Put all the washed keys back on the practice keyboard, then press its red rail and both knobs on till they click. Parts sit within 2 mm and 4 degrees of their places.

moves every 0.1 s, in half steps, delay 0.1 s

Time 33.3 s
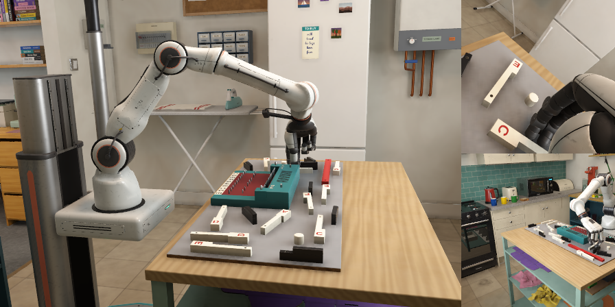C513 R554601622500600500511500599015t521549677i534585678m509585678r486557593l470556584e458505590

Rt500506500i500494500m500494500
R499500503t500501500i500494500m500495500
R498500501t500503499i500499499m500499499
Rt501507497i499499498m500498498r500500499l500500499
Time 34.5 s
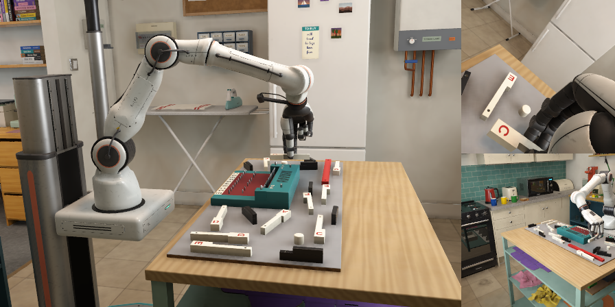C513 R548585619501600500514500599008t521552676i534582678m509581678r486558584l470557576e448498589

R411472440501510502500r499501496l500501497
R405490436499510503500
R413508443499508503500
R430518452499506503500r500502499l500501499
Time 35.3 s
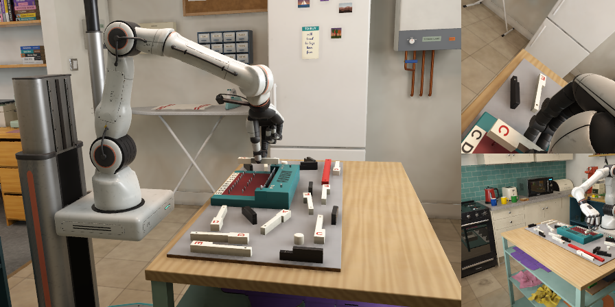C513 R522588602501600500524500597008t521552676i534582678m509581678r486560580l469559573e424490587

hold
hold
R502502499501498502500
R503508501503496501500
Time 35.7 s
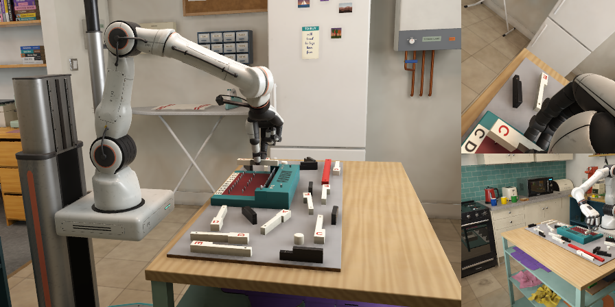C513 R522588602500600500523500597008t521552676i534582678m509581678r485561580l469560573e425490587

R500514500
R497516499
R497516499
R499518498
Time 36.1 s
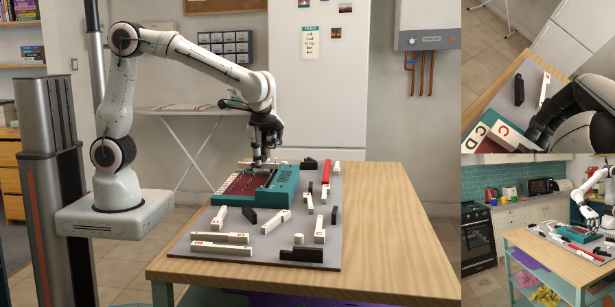C513 R522592602499600501522499598008t521552676i534582678m509581678r485561580l469560573e427491587

R499518498
R499516498t500507498i499496499
Rt500502500i500499500m500499500
Rt500499500i500501500m500501500
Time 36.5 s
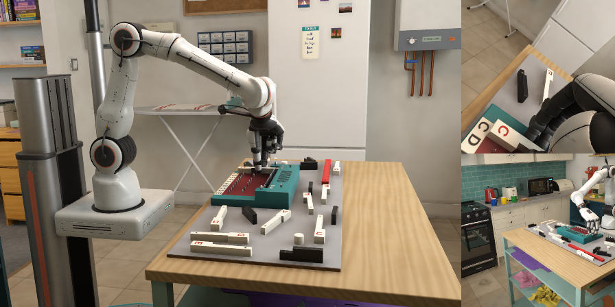C513 R523595602499600501522499598008t521552676i534582678m509581678r485561580l469559573e429491586

Rt500499500i500501500m500502500
Rt500498500i500502500m500502500
Rt500498500i500502500m500502500
R498500501m500502500
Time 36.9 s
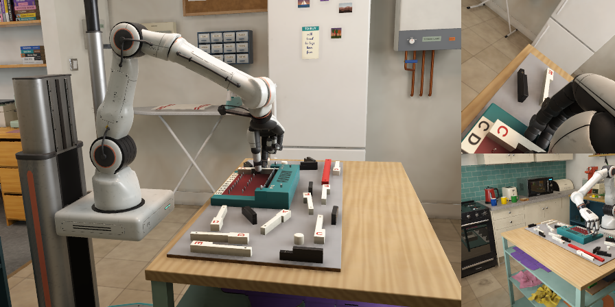C513 R523595602500600501522499597013t521549677i534584678m509584678r485561580l469559573e429491586

Rt500498500r500499502l500499502
Rm500501500r500500505l501497507
Rr500498505l501498505
Ri500501500r500497509l502497505
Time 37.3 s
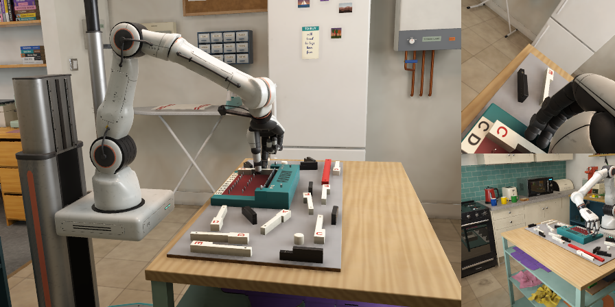C513 R523595602500600501522499597016t521548677i534585678m509585678r485560584l469557578e429491586

Rl501498504
Rr500501505l501498504
Rr500500503
Rr500500503l501500502
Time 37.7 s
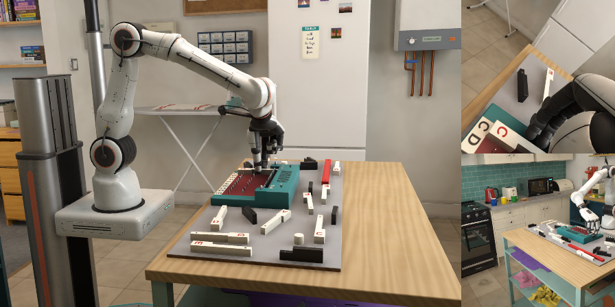C513 R523595602500600501522499597016t521548677i534586678m509585678r486558592l470555582e429491586

R498496497t500497500i500502500m500503500r500499502l501501502
R495482491500502500500t500496500i500503500m500504500r500499502
R491468480500510500500l500501501
R482466451500524500500
R469472421500540500500
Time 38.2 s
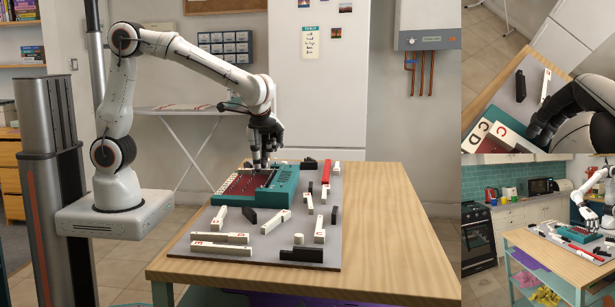C513 R522591599500600501528499596023t521544677i534589678m509589678r486557594l470556584e423490586

R461482398500550500500
R458492388500554500500
R457498382498558501500
R455500383497558502500
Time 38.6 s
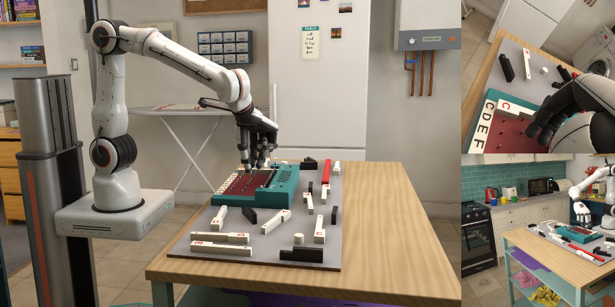C513 R513588576501600502562498578024t521544677i534589678m509589678r486557594l470556584e410488589

R457500386497556502500
R456498385497558502500
R456500385495558503500
R458500384495558503500
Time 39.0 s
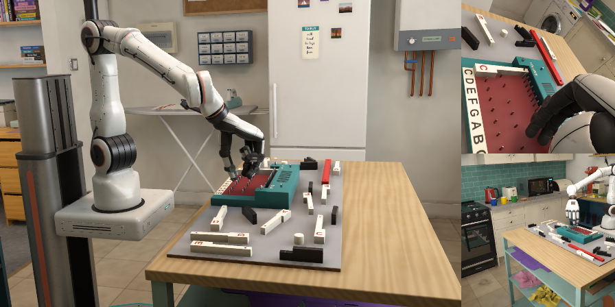C513 R504588551501600503590498544024t521544677i534589678m509589678r486557594l470556584e404488593

R460500387495556503500
R460502387494554501500
R463510401494548501500
R468518415497542502500
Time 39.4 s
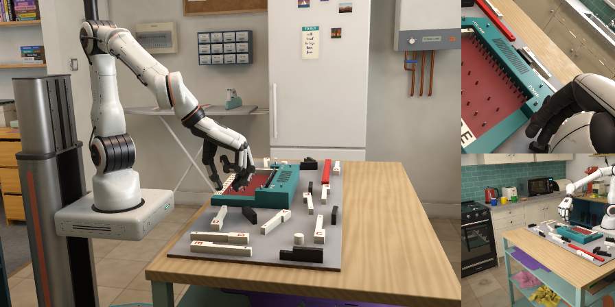C513 R496589526501600502600499503024t521544677i534589678m509589678r486557594l470556584e404488595

R479526443497530502500
R491528471495514503500
R497520490
hold
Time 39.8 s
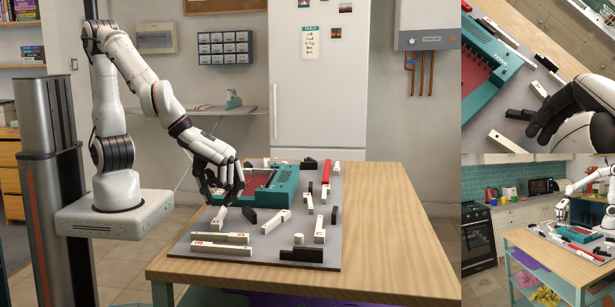C513 R492594516500600501599500484024t521544677i534589678m509589678r486557594l470556584e406488592

R501498502497500499500
hold
hold
hold
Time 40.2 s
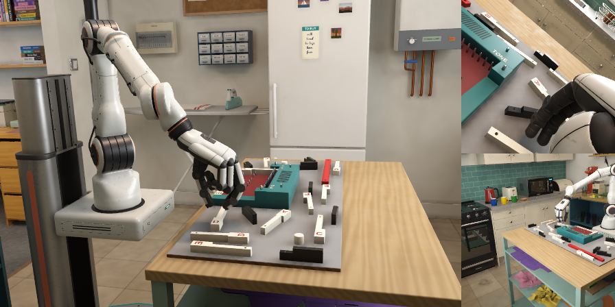C513 R492594516500600500599500484024t521544677i534589678m509589678r486557594l470556584e405488593

hold
R500500500
R501500502
R501500502
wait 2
R501516502
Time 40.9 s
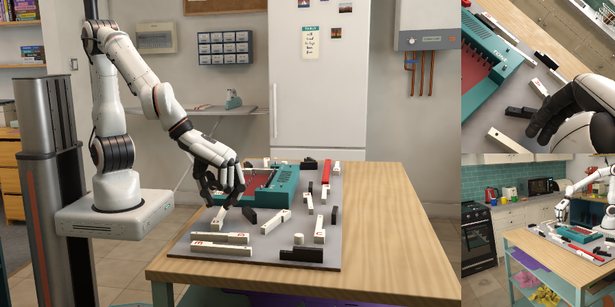C513 R492594516500600500599500484024t521544677i534589678m509589678r486557594l470556584e405488593

R503530505
R502532503
R499528503t500504500i500497500m500497500
R498518501500502500500t500506500i500495500m500495500
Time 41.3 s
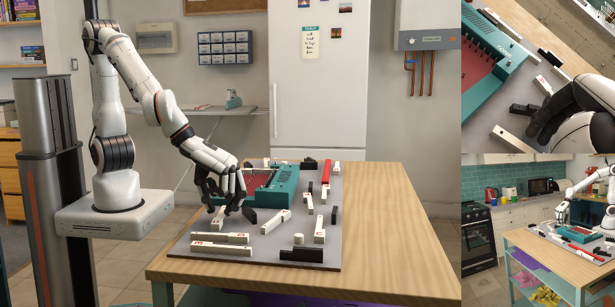C513 R492600516500600500599500485024t521544677i534589678m509589678r486557594l470556584e407488590

R500506500i500495500m500495500
Rt500505500i500495500m500494500
Rt500504500i500495500m500494500
Rt500504500i500494500m500494500
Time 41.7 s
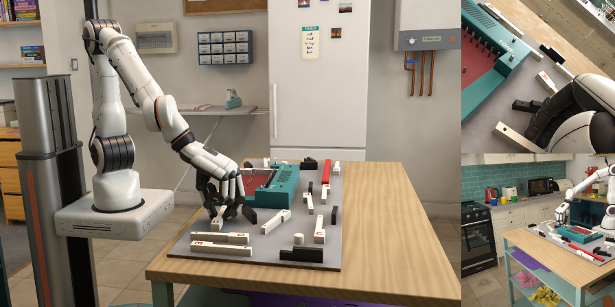C513 R492602516500600500599500484011t521550677i534583678m509583678r486557594l470556584e407488590

Rt500501499i500499499m500499499
Rt500505498i499498499m499498498r500500499l501500499
Rt501510497i499497499m499497498r500500496l501500496
Rt501511497i499496499m499495498
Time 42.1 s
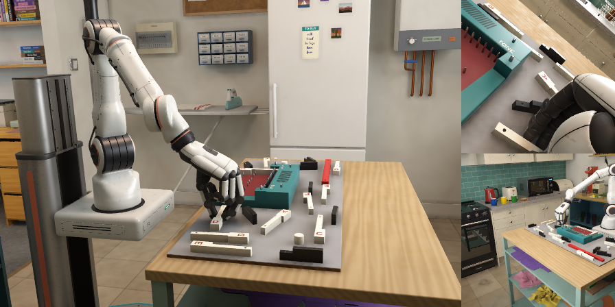C513 R492602516500600500599500484009t521551676i534581678m509581678r486557594l470556584e407488590

R498496501i499495498m500495498r500500496l501501496
R498478501m500494498r500500496l501501496
R501458506500502500500r500500496
R508438523500514500500r500501496l500501497
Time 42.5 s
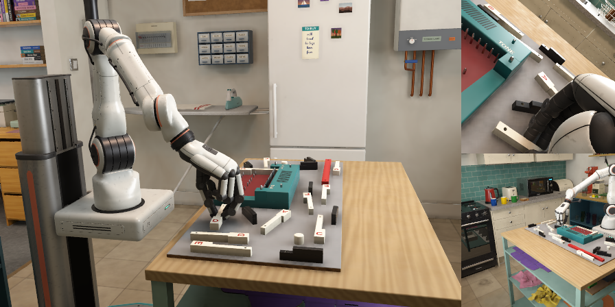C513 R492599517500600500599500483008t521552676i534581678m509581678r486557588l470557578e406488592

R517430543500526500500r500501496l500501497
R519448551500528500500
R516476546500526500500t501510497r500501496l500501497
R515488544501526502500
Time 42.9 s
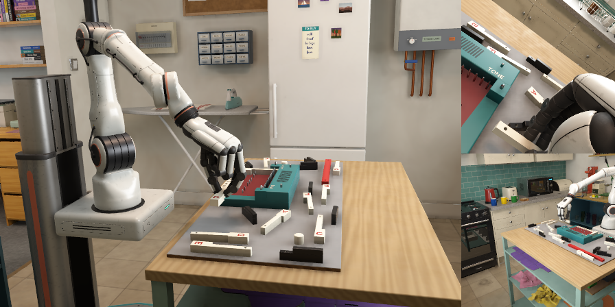C513 R496587525500600500594500466008t521552676i534581678m509581678r486557584l470558575e395490603

R515488544500526500500
R515490544500526500500r499502498l500501499
R515494544500524500500
R518498545500524500500
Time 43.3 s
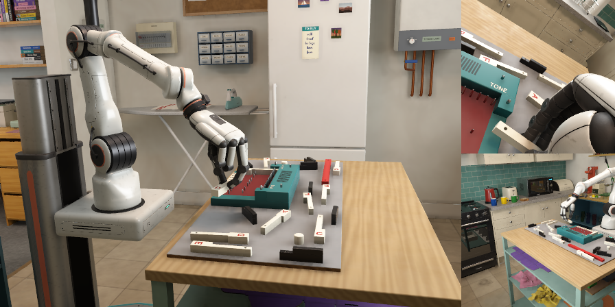C513 R499585535500600500585500448008t521552676i534581678m509581678r486559581l469559573e387491604

R517500543502526499500r500502499
R517498543502526499500
R515500544500526500500
R519500551501530502500
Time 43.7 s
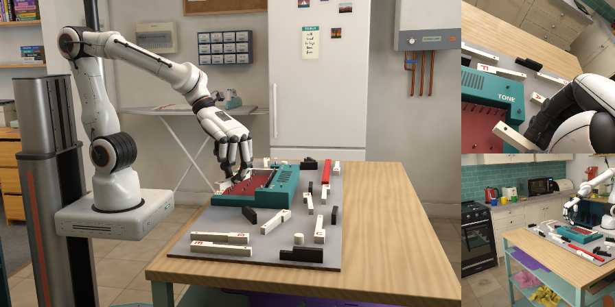C513 R502585545500600500574500432008t521552676i534581678m509581678r486561580l469560573e383492600

R523500561501536502500
R524500564500538500500
R528500574500544500500
R533500587503552501500
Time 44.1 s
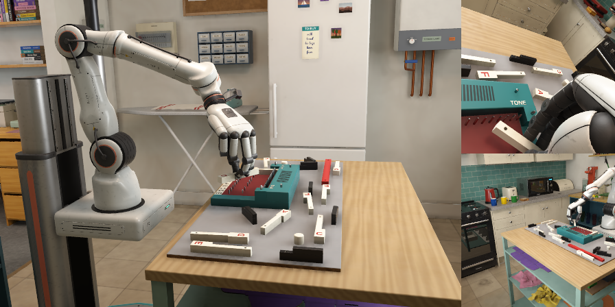C513 R507585558501600499552499414008t521552676i534581678m509581678r486561580l469560573e390490592

R537504599503558501500
R538506605504562503500
R537506608504562503500
R534510598505556504500
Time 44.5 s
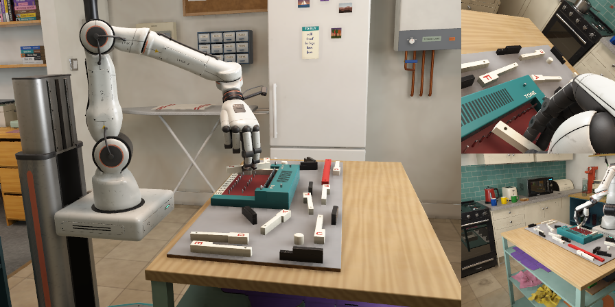C513 R515585579502600498508498400008t521552676i534581678m509581678r486561580l469560573e415488593

R527514581505548504500
R519518554505532504500
R509518529505518502500
R501510511
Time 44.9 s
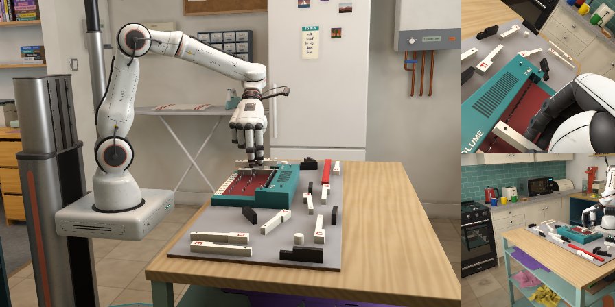C513 R521587595500600498477498403008t521552676i534581678m509581678r486561580l469560573e431492599

R498502501
hold
hold
hold
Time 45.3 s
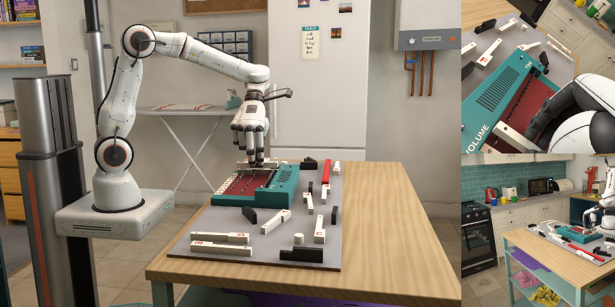C513 R521588596500600500476500403008t521552676i534581678m509581678r486561580l469560573e431492599

hold
R496498497
R495498496
hold
hold
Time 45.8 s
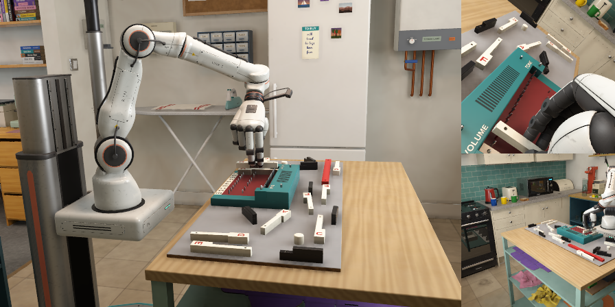C513 R521588595500600500476500403008t521552676i534581678m509581678r486561580l469560573e431492599

R501502497498500505500
R503506496497498511500
R501510497498498508500
R498514497
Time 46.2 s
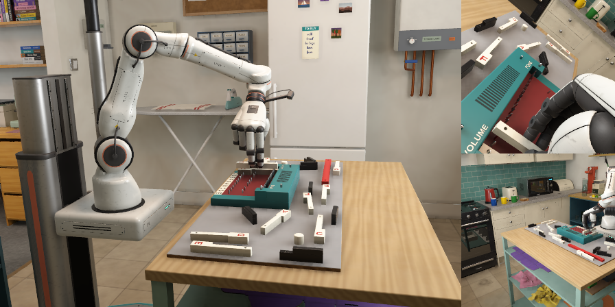C513 R521589595495600499477498403008t521552676i534581678m509581678r486561580l469560573e434493600

R498514497
R501512497t500507498i499496499m500496498
R499508498t500502499i500499499m500499499
R499502498t500499500i500501500m500501500
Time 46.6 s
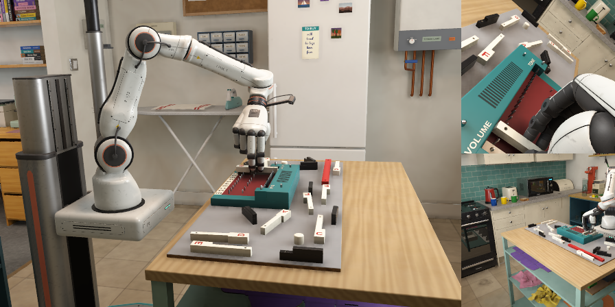C513 R521592595495600498477497403008t521551676i534581678m509581678r486561580l469560573e435493600

Rt500499500i500502500m500501500
Rt500498500i500502500m500502500
Rt501497500i500503500m500502500
Rt501497500m500503500
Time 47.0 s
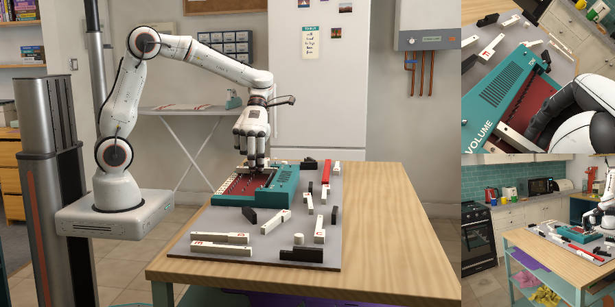C513 R521593595495600498477497403012t521550676i534583678m509583678r486561580l469560573e435493600

Rt501497500
Rt500497500m500501500
Rt500496501
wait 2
R500492509500492500500t500496501
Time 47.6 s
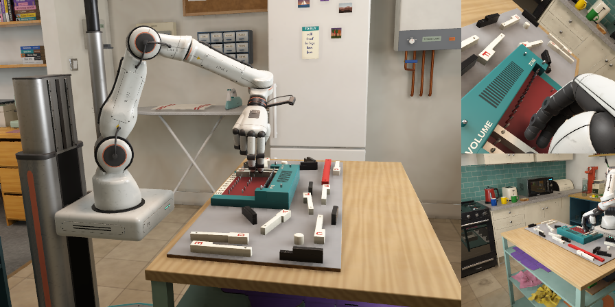C513 R521593595495600498477497403015t521548676i534585678m509585678r486561580l469560573e435493600

R502484520500480500500
R504484539502464499500r500500501l500500501
R507488553502450499500t500498500i500503500m500504500r500499502l501497504
R509492561501442497500i500504500r500497509l500498503
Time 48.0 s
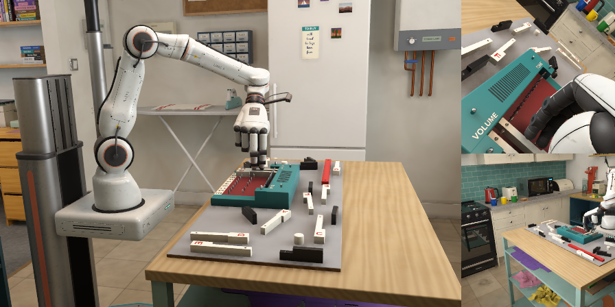C513 R522590601495600498497498400019t521545677i534585678m509586678r486561580l469559573e430492601

R510496563501438497500r500498506l501497507
R508496564503438498500l501499504
R508496564503438498500m500500499r500500503
R509496561504440495500l500500502
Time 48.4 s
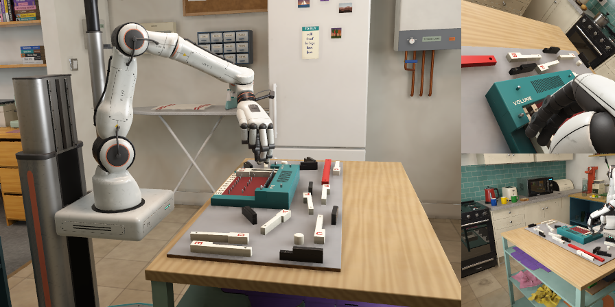C513 R525590615497600496543498410024t521544677i534589678m509589678r486558587l469556579e422490600

R510498563505440497500r500500503l500500502
R510498563503438498500r500500503l500500502
R512496562503438498500r500500503l501500502
R509498561506440499500l501500502
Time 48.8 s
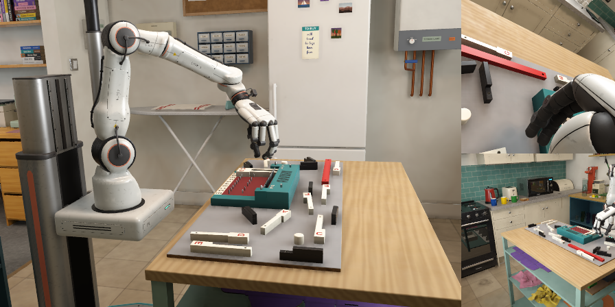C513 R527590629499600496579499439024t521544677i534589678m509589678r486558591l469556582e417489597

R509500561506440499500r500499502l501500502
R510506559506440499500
R510508551506446499500
R506514536506462499500
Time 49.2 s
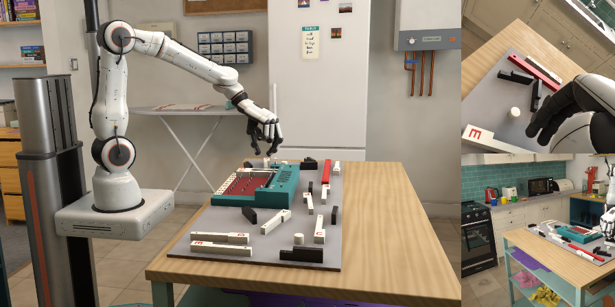C513 R530591643499600498598500480024t521544677i534589678m509589678r486557593l470556584e415489596

R503520521505478497500
R501514506503492498500
hold
hold
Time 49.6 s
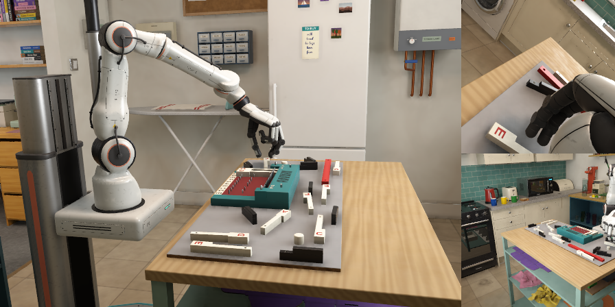C513 R531594647500600499600500495024t521544677i534589678m509589678r486557593l470556584e416489597

hold
R499514498
R500528496503500501500
R500532496
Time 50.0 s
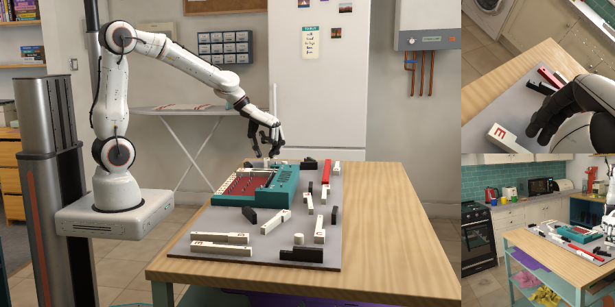C513 R531597647500600500600500495024t521544677i534589678m509589678r486557593l470556584e417489597

R500526496t500503500i500498500m500498500
R499516498t500505500i500495500m500496500
R499504498t500505500m500496500
Rt500505500i500495500m500496500
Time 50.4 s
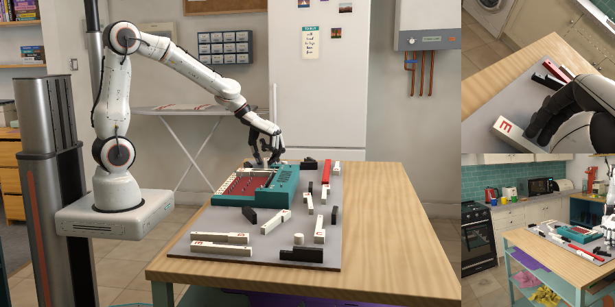C513 R531602647500600501600500495018t521547677i534586678m509586678r486557593l470556584e419489598

Rt500504500i500495500m500496500
Rt500504500i500495500m500496500
Rt500502500i500497500m500495500
Rm499500500
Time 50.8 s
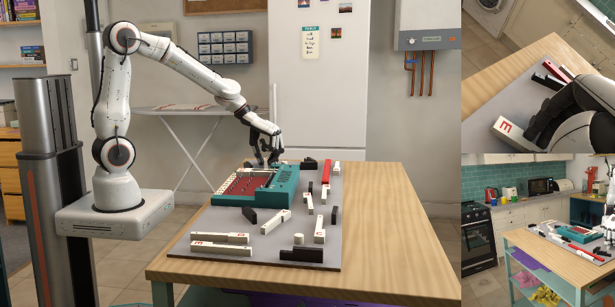C513 R531602647500600501600500495010t521551677i534582678m509582678r486557593l470556584e419489598

Rt501506498i499497499m500499499r500500499l500500499
Rt501510497i499496498m500498498r500500496l500500496
R497496499t501511497i499495498m500496498l501500496
R499478498i499495498r500500496l501501496
